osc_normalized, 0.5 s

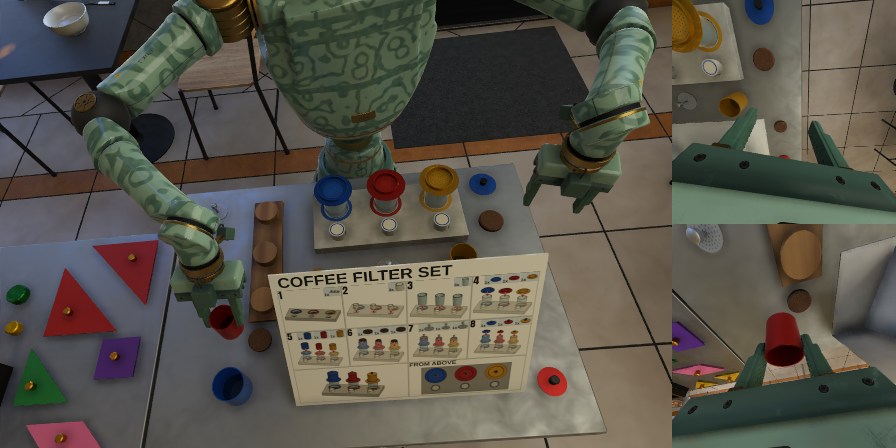R 567 -380 123, 37 -8 -93, 21 98 0, 47. L 543 240 197, -1 0 -100, 47 88 -1, 72. Base. Camera 867 -176 838, -52 5 -85, 24 97 -9

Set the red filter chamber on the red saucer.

[-0.356, 0.638, 0.192, -0.007, 0.000, 0.167, 0.26, 0.000, 0.000, 0.000, 0.000, 0.000, 0.000, -0.31, 0.000, 0.000, 0.000]
